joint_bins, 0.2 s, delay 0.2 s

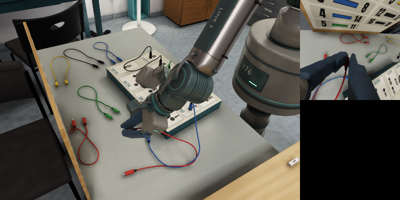R joints -20 53 91 -68 32 -87, 718 121 893, 48 -35 -80, -31 -92 22, 9. Torso joints 234. Base. Camera 822 519 1402, -28 -66 -70, -93 37 3

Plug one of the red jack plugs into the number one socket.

140 122 128 189 152 80 1 128 128 128 128
